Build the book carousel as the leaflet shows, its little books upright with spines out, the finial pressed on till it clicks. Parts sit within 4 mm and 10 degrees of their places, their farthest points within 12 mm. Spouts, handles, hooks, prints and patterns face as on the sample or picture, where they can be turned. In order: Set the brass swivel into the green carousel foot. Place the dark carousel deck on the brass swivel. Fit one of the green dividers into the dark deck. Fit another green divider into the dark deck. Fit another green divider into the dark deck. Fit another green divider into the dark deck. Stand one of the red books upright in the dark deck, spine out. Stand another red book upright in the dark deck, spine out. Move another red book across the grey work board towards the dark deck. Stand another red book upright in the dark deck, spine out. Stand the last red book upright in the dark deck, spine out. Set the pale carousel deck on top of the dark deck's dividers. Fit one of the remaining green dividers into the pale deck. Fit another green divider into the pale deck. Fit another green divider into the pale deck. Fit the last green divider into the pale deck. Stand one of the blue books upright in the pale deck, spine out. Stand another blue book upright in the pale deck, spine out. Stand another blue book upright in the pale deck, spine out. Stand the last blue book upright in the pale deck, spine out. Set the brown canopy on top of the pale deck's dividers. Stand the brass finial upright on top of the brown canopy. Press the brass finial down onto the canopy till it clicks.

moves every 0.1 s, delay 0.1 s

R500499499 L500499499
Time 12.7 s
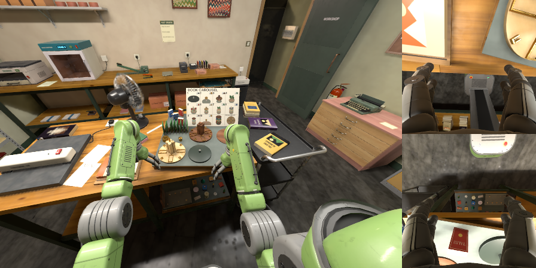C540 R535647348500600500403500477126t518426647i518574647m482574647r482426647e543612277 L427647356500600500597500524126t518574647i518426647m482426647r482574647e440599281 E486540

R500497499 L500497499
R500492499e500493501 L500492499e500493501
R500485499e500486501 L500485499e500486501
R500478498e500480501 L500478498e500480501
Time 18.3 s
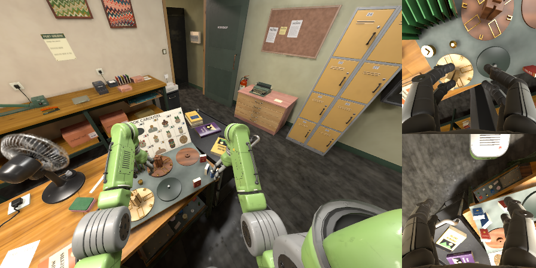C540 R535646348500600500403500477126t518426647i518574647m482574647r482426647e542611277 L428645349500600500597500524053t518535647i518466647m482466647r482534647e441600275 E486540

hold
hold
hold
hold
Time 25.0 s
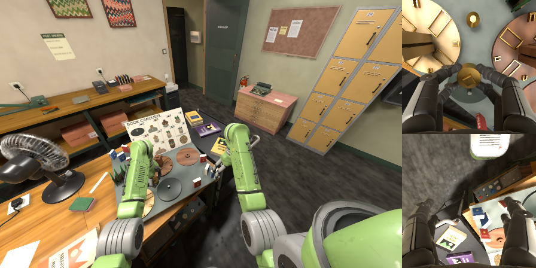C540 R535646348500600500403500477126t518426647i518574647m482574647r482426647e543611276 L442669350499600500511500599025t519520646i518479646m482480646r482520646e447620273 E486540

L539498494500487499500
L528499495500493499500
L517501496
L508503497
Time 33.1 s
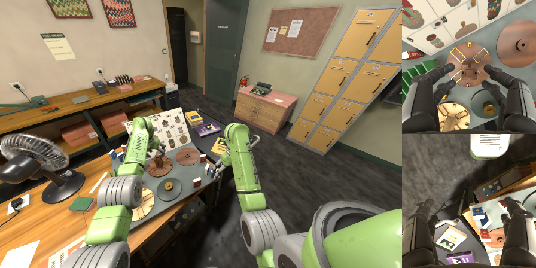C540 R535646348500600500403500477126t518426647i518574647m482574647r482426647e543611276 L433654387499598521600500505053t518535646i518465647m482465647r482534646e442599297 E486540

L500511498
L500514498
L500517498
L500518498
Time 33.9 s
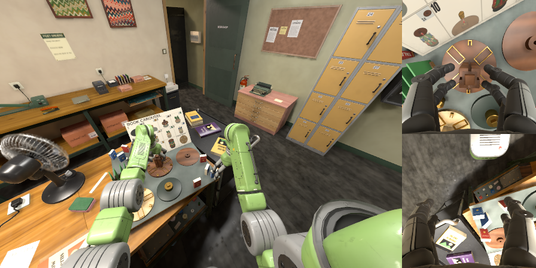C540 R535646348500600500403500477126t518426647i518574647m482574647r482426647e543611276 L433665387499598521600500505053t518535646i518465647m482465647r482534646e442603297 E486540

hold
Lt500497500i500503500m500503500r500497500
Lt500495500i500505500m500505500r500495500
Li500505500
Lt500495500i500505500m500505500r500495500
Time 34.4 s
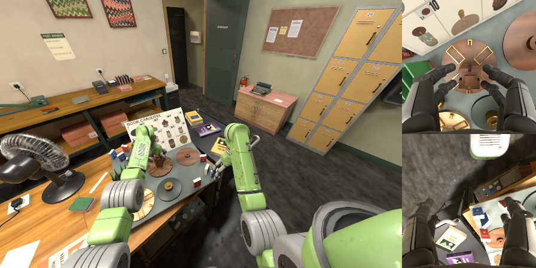C540 R535646348500600500403500477126t518426647i518574647m482574647r482426647e543611276 L433666387499598521600500505046t518531647i518469647m482469647r482531647e442603297 E486540

Lt500495500i500505500m500505500r500495500
Lt500495500i500505500m500505500r500495500
Lt500495500i500505500m500505500r500495500
Lt500501500i500505500m500505500r500499500
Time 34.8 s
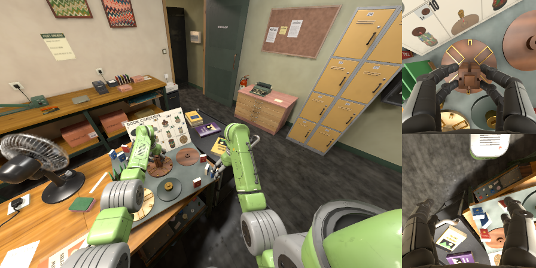C540 R535646348500600500403500477126t518426647i518574647m482574647r482426647e543611276 L433666387499598521600500505036t518527647i518475647m482475647r482527647e442603297 E486540

Lt500495499i500508498m500508498r500493498
Lt500482494i500525491m500524491r500475491
Lt500470488i500538481m500538481r500460481
Lt500468485i500542477m500542477r500456477
Li500542476
L500494498r500458477
L501488497500499500500
L505481491501496500500
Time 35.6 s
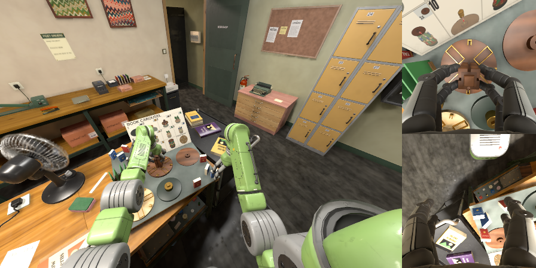C540 R535646348500600500403500477126t518426647i518574647m482574647r482426647e543611276 L433665387499598520600500505031t518524646i518476646m482476646r482524646e442603296 E486540

L511476483501493500500
L518474471500489500500
L522468463500485500500
L524471456500482500500
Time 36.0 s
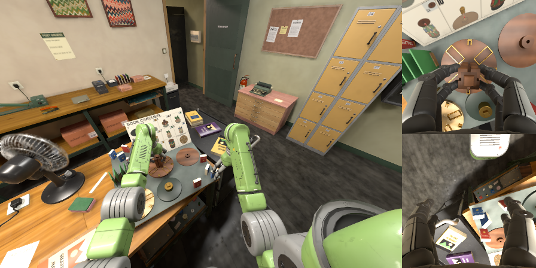C540 R536646348500600499403500477126t518426647i518574647m482574647r482426647e544611275 L438657378496598521598500517031t518524646i518476646m482476646r482524646e447607286 E486540

Re500502503 L524477454500480500500e514505467
L525486453499481500500
L525490455499483500500
L522496460499487500500
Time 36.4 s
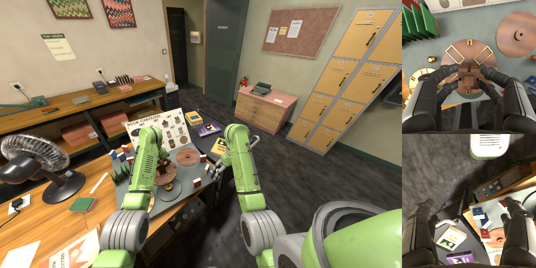C540 R535647348500600500403500477126t518426647i518574647m482574647r482426647e543612276 L448650360491598520590500543031t518524646i518476646m482476646r482524646e452613271 E486540

L518497468499492500500
L513499478499496500500
L508501487
L503503494
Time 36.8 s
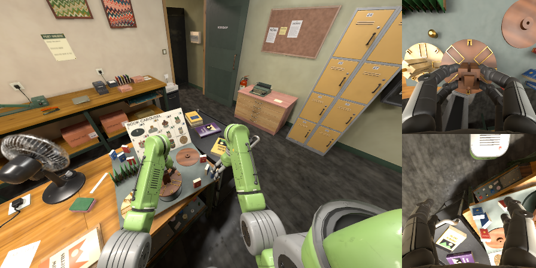C540 R535647348500600500403500477126t518426647i518574647m482574647r482426647e543612277 L454650349489598519585500552031t518524646i518476646m482476646r482524646e454614265 E486540

L501504497
L500502498
hold
hold
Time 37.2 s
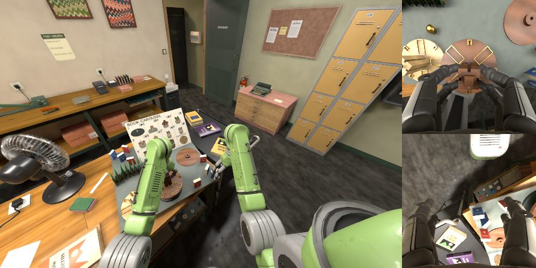C540 R535647348500600500403500477126t518426647i518574647m482574647r482426647e543612276 L455652347489598518585500552031t518524646i518476646m482476646r482524646e454616263 E486540

hold
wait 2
L500497499500500499500
hold
L500499499499500499500
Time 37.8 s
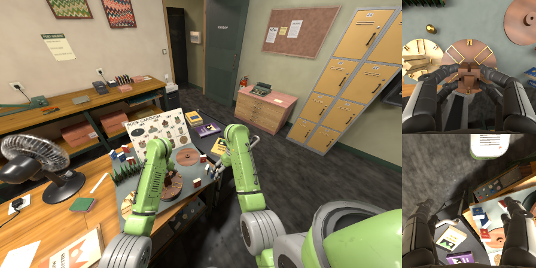C540 R535647348500600500403500477126t518426647i518574647m482574647r482426647e543612276 L455652347490598518585500553031t518524646i518476646m482476646r482524646e454616263 E486540

L500501498
L500501498500500500500
L500501498
L500502498
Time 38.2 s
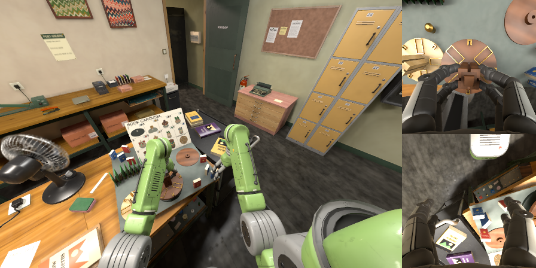C540 R535647348500600500403500477126t518426647i518574647m482574647r482426647e543612276 L455654347490598517585500553031t518524646i518476646m482476646r482524646e454616263 E486540

L500502498
L500502498
L500502499
L500503498
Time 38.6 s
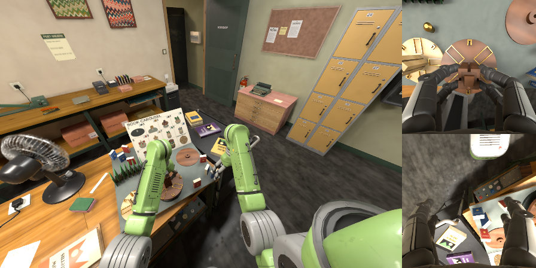C540 R535647348500600500403500477126t518426647i518574647m482574647r482426647e543612276 L455655348490598517585500553031t518524646i518476646m482476646r482524646e454617263 E486540

L500504498
L500505498
L500506499
hold
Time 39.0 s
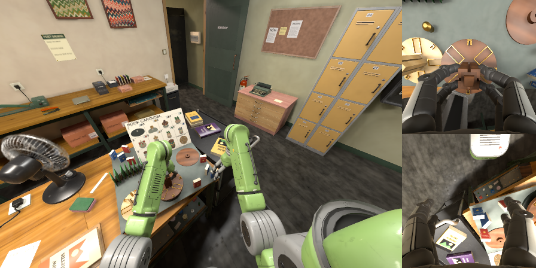C540 R535647348500600500403500477126t518426647i518574647m482574647r482426647e543612277 L455657348490598517585500553031t518524646i518476646m482476646r482524646e453618264 E486540

L500504498
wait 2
L500504498
L500505498
L499506498
L499507498
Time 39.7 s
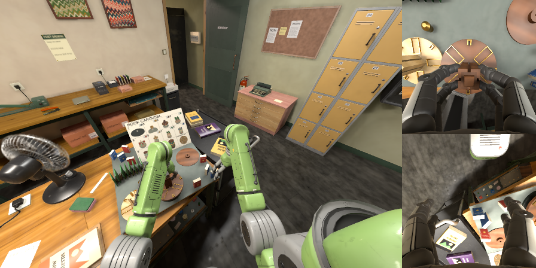C540 R535647349500600500403500477126t518426647i518574647m482574647r482426647e543612277 L455657348490598518585500552031t518524646i518476646m482476646r482524646e453618264 E486540

hold
hold
L499508499
hold
hold
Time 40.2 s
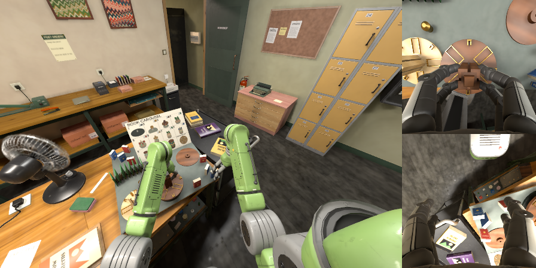C540 R535647349500600500403500477126t518426647i518574647m482574647r482426647e543612278 L455657349490598518585499553031t518523646i518476646m482476646r482523646e453618264 E486540

L499506498
L499505498
hold
L499503498
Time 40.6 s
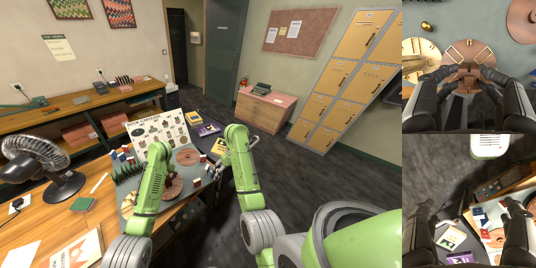C540 R535647349500600500403500477126t518426647i518574647m482574647r482426647e543612278 L455657348490598518585500552031t518524646i518476646m482476646r482524646e453618264 E486540

hold
hold
hold
L500497499500500500500
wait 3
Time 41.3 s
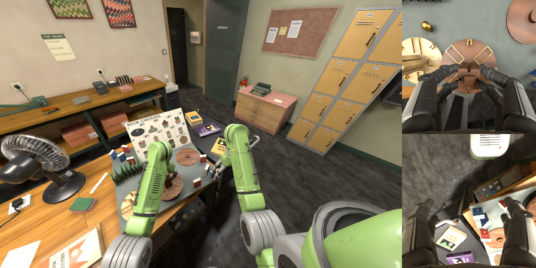C540 R535647348500600500403500477126t518426647i518574647m482574647r482426647e543612277 L455657348490598517585500552031t518524646i518476646m482476646r482523646e454618263 E486540

L500498498
L500497498
hold
hold
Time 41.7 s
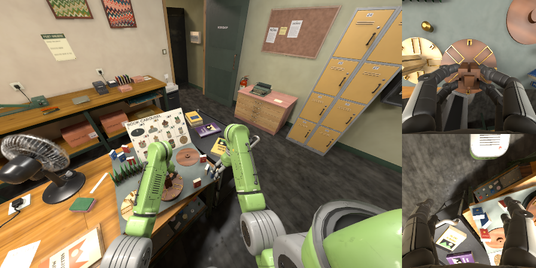C540 R535647348500600500403500477126t518426647i518574647m482574647r482426647e543612276 L455657348490598517585500552031t518524646i518476646m482476646r482524646e454618263 E486540

hold
L500499499t500476490i500535484m500535484r500466484
L500502499t500490497i500515496m500515496r500486496
L500504498t500501500i500500501m500500501r500500501
Lt500501500i500499500m500499500r500501500
L500505499t500501500i500499500m500499500r500501500
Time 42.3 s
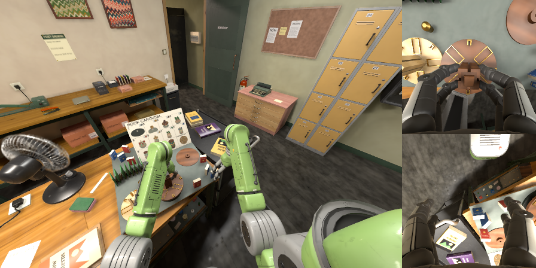C540 R535647349500600500403500477126t518426647i518574647m482574647r482426647e543612277 L455657348489598518585499552035t518526646i518475647m482475647r482525647e454618264 E486540

Lt500501499i500499499m500499499r500501499
Lt500505500i500495500m500496500r500505500
Lt500506500i500494500m500494500r500506500
hold
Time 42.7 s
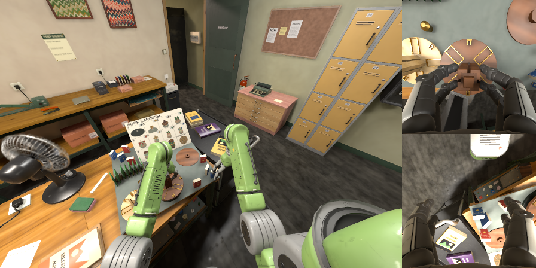C540 R535647348500600500403500477126t518426647i518574647m482574647r482426647e543612277 L455658348490598517585500552041t518529646i518471646m482472646r482528646e454619263 E486540

Lm500497500
Li500499500
L499493499
L499486499
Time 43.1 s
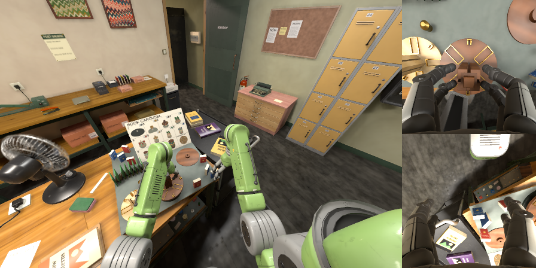C540 R535647348500600500403500477126t518426647i518574647m482574647r482426647e543612277 L455658348490598517585500552048t518532646i518468647m482468646r482532646e454619263 E486540

L500482499
L500481499
L500482499
L500485498
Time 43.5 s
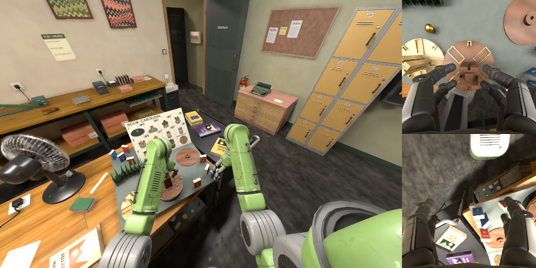C540 R535647348500600500403500477126t518426647i518574647m482574647r482426647e543612277 L455651348490598518585499552048t518532646i518468647m482468646r482532646e454614264 E486540

L499491498
hold
hold
L500500499
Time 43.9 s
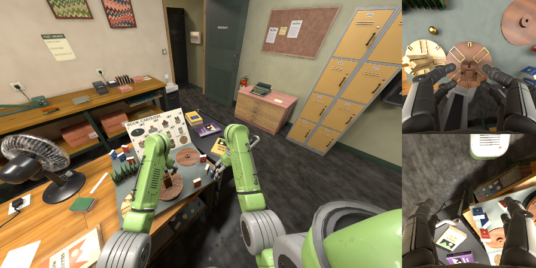C540 R535647348500600500403500477126t518426647i518574647m482574647r482426647e543612277 L455648348490598517585500553048t518532646i518468647m482468646r482532646e454613265 E486540

L499499499t500499500i500502500m500502500r500498500
L492496502500499499500t500493500i500508500m500507500r500493500
L482492505499498498500t500489500i500512500m500512500r500489500
L470490507499498496500t500489500i500512500m500512500r500489500
L459491509499497494500t500489500i500512500m500512500r500489500
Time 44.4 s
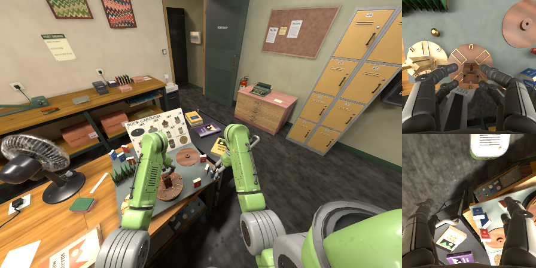C540 R535647348500600500403500477126t518426647i518574647m482574647r482426647e543612277 L450646350491598516584498554032t518524646i518476647m482476646r482524646e451611268 E486540

L450497508499495492500t500498500i500505499m500505499r500495499
L447504506499494492500t500488496i500518493m500518493r500482493
L447510503499495492500t500498500i500503500m500503500r500497500
L449512502499495492500t500495499i500508498m500508498r500493498
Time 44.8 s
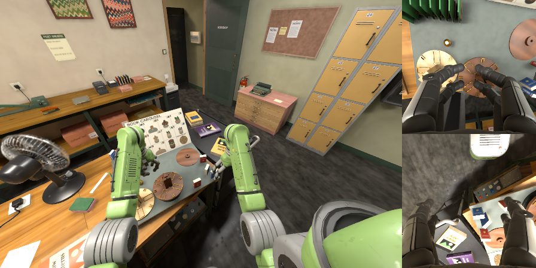C540 R535647348500600500403500477126t518426647i518574647m482574647r482426647e543612277 L430646353502599514580490560007t518513644i518490644m482490643r482511643e440609273 E486540

L449514501500495492500t500487494i500519491m500519491r500482492
L449514501500495493500t500502502i500497502m500497502r500503502
L449513501500496494500t500495499i500506498m500507498r500493498
L449511502501497496500t500505503i500489504m500491504r500508504
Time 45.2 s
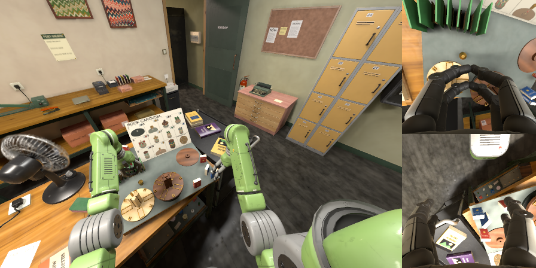C540 R535647348500600500403500477126t518426647i518574647m482574647r482426647e543612277 L408652354513598513574482565000t518510645i518495643m482493644r482508644e428608277 E486540

L449510503501498498500i500492503
L450509503
L452508503r500503501
L456507502m500499500
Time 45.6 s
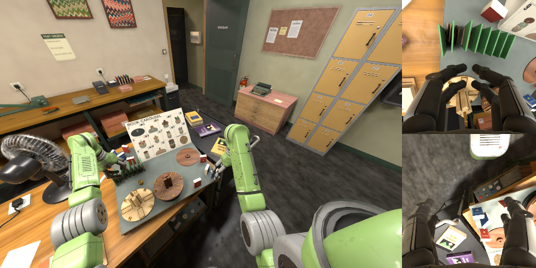C540 R536647348500600500403500477126t518426647i518574647m482574647r482426647e543612276 L387657356516598513571479567011t518514646i518487646m482486647r482514647e415604283 E486540

L465506502
L474505502
L485504501
L494504500
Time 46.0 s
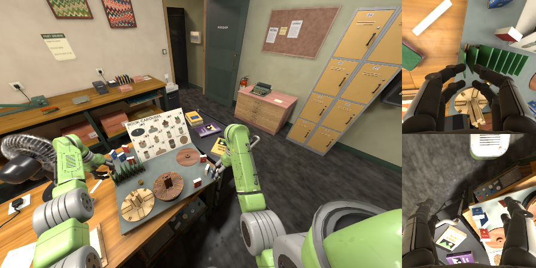C540 R536647348500600500403500477126t518426647i518574647m482574647r482426647e544612276 L373660357516598513571479567011t518514646i518486647m482486646r482514647e409599285 E486540

L499505499
L501504499
L502502499
L501501499
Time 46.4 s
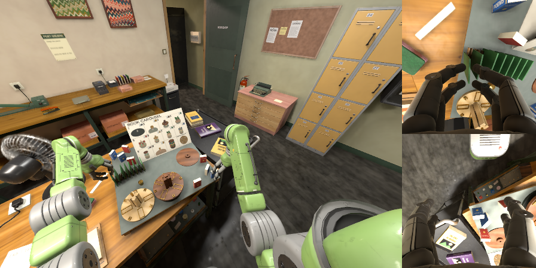C540 R536647348500600500403500477126t518426647i518574647m482574647r482426647e543612276 L371662357515598514572479567011t518514646i518486647m482486646r482514647e407600286 E486540

hold
hold
hold
hold
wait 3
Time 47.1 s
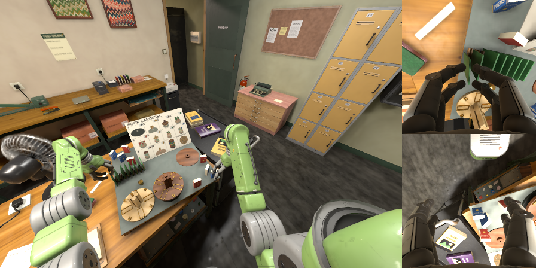C540 R536647348500600500403500477126t518426647i518574647m482574647r482426647e543612276 L371662357515598514572479567011t518514646i518486647m482486646r482514647e407600286 E486540

L503498498
hold
hold
hold
L502502499
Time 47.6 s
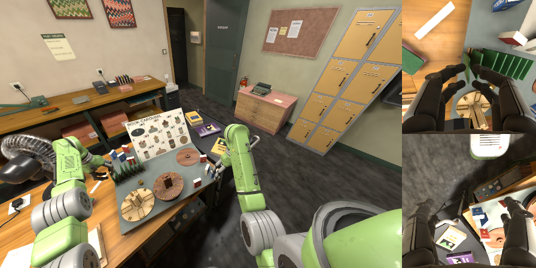C540 R536647348500600500403500477126t518426647i518574647m482574647r482426647e543612276 L372662357515598514572479567011t518514646i518486647m482486646r482514647e408600286 E486540

L502506500
L502508500
L502508499
L502507498
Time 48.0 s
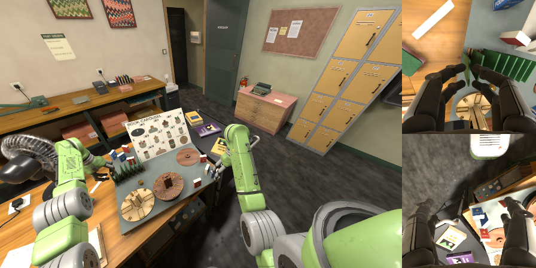C540 R536647348500600500403500477126t518426647i518574647m482574647r482426647e544612276 L372665358515598514571479567011t518514646i518486647m482486646r482514647e408601286 E486540

L501506498
L501503499
hold
hold
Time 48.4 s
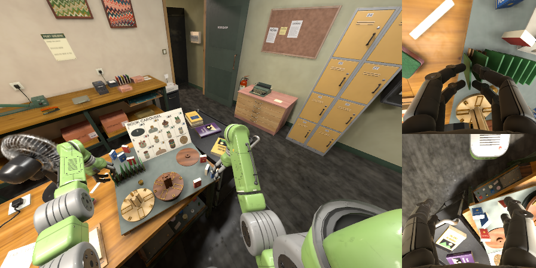C540 R536647348500600500403500477126t518426647i518574647m482574647r482426647e543612276 L372667358515598514572479567011t518514646i518486647m482486646r482514647e408602286 E486540

hold
L501500498t501495500i500505500m500505500r500495500
L501501498501501500500
Lt500495500i500505500r500495500
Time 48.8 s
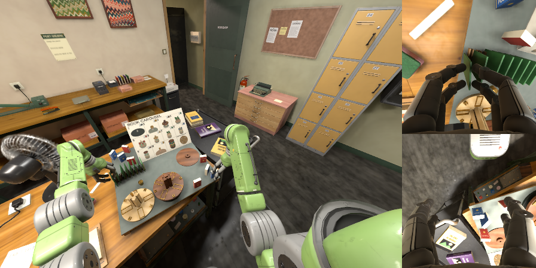C540 R536647348500600500403500477126t518426647i518574647m482574647r482426647e543612276 L372668357515598514572479567007t518512647i518488647m482488647r482512647e408602286 E486540

Lt500495500i500505500m500505500r500494500
Lt500497500i500501500m500505500r500494500
Lt500499499i500502499m500501499r500498499
Lt500495497i500509496m500507496r500493496
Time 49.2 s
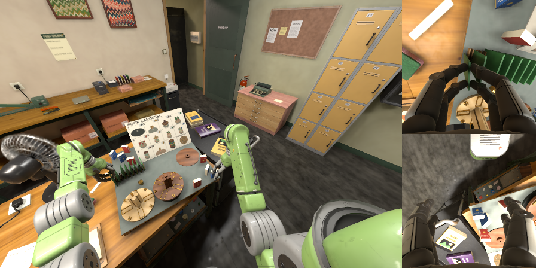C540 R536647348500600500403500477126t518426647i518574647m482574647r482426647e543612277 L372668358515598514572479566002t519508647i518490648m482491647r482508648e408602286 E486540

L501498499t500491495i500515493m500513493r500487493
L501491499t500488495i500518492m500517492r500483492
L502484499t500489495i500517492r500484492
L502482498
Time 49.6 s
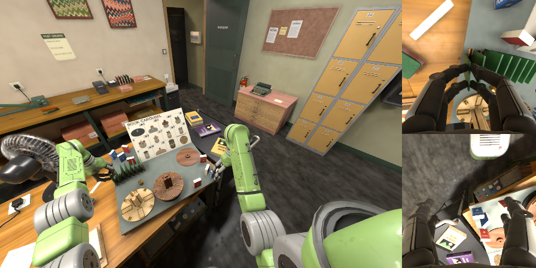C540 R536647348500600500403500477126t518426647i518574647m482574647r482426647e544612276 L372666357515598514572479566000t519507646i518492646m482492646r482507646e408602286 E486540

L502484497
L505486492m500515493
L509488484500499501500
L518490475501497501500
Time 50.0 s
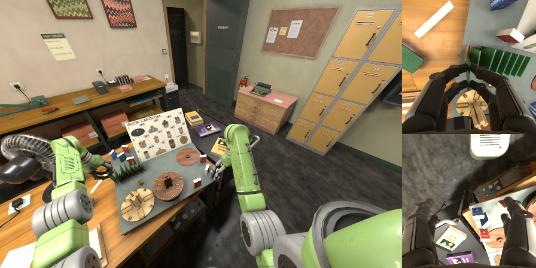C540 R536647348500600500403500477126t518426647i518574647m482574647r482426647e544612276 L374659354515598515572479566000t519507646i518492646m482492646r482507646e410603282 E486540

L528489468502494502500
L539489469502486502500
L546489474502478502500
L552490482500471502500
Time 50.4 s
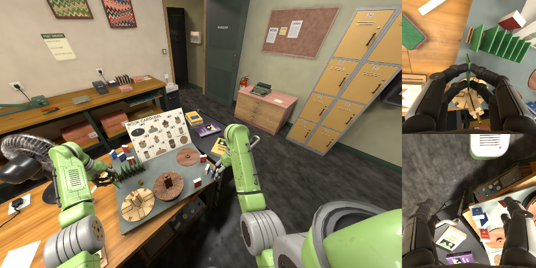C540 R536647348500600500403500477126t518426647i518574647m482574647r482426647e544612277 L388655343508597521558479578000t519507646i518492646m482492646r482507646e424614268 E486540

L554492488499467501500
L555494493498465500500
L555495496498464499500
L555495499497464498500
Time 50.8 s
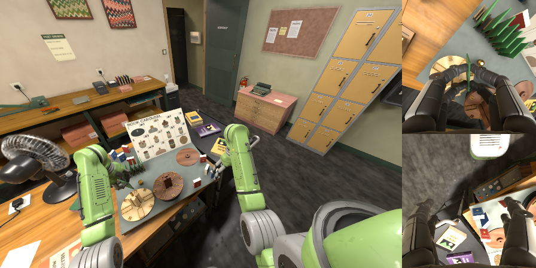C540 R535647349500600500403500477126t518426647i518574647m482574647r482426647e543612277 L407652340497598521520480596000t519507646i518492646m482492646r482507646e435620261 E486540

L555495500495465498500
L554495500494467498500
L552496501494470498500
L544498502494476499500
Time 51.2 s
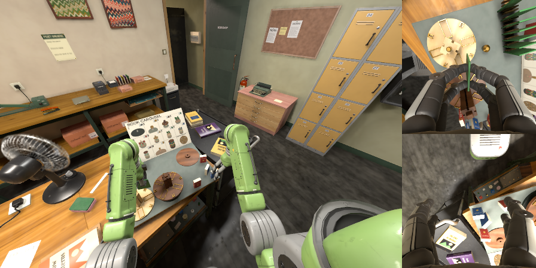C540 R535647348500600500403500477126t518426647i518574647m482574647r482426647e543612277 L432650339490599510466487593000t519507646i518492646m482492646r482507646e446619263 E486540

L535500502496482499500
L523502501498489499500
L513504499499495499500
L505505498
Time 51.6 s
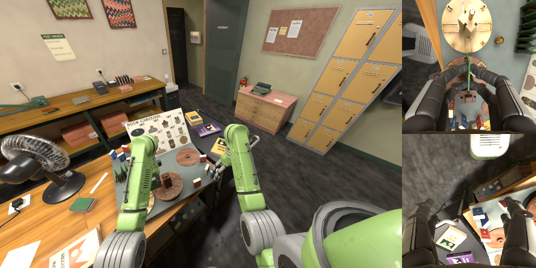C540 R535647348500600500403500477126t518426647i518574647m482574647r482426647e543612277 L443651340489599504449491586000t519507646i518492646m482492646r482507646e450617266 E486540

L501505499
L499503499
hold
hold
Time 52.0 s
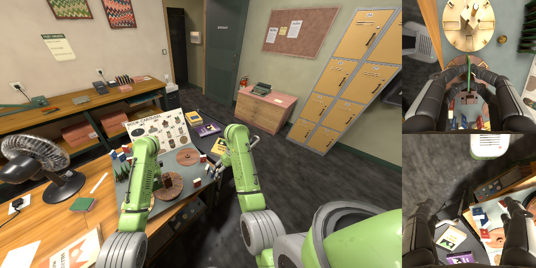C540 R535647348500600500403500477126t518426647i518574647m482574647r482426647e543612277 L444653340490599504449492586000t519507646i518492646m482492646r482507646e450618266 E486540

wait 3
L499500498
hold
L499500499
hold
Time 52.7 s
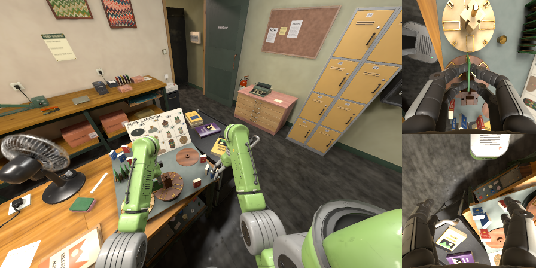C540 R535647348500600500403500477126t518426647i518574647m482574647r482426647e543612277 L443653340490599504449492586000t519507646i518492646m482492646r482507646e450619266 E486540

hold
hold
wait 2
L500499499500499500500
L500498501500498500500
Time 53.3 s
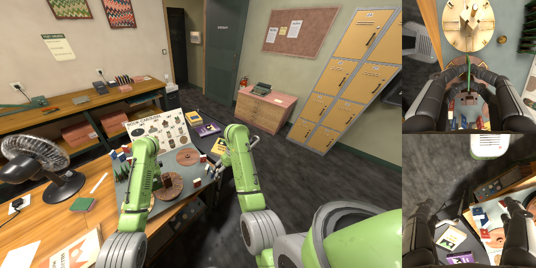C540 R535647348500600500403500477126t518426647i518574647m482574647r482426647e543612277 L443653340490599503449492585000t519507646i518492646m482492646r482507646e450618266 E486540

L501498501500498500500
L501499500r500486493e500497502
L501499500e500496501
L502499500
